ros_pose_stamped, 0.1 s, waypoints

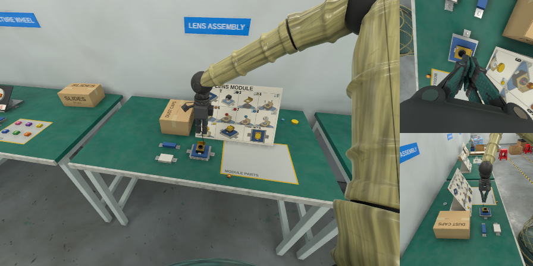R 742 -185 143, 0 0 -100, 90 -43 0, 2. Base. Camera 132 -21 666, 73 -19 -65, -25 -97 0
pose: {position: {x: 0.7420, y: -0.1854, z: 0.1427}, orientation: {x: -0.845, y: -0.535, z: 0.001, w: 0.002}}
gripper: {position: 0.0017}
base: {forward: 0.0000, left: 0.0000, turn_left: 0.000}

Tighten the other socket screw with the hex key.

pose: {position: {x: 0.7472, y: -0.1908, z: 0.1424}, orientation: {x: -0.976, y: -0.217, z: 0.001, w: 0.001}}
gripper: {position: 0.0004}
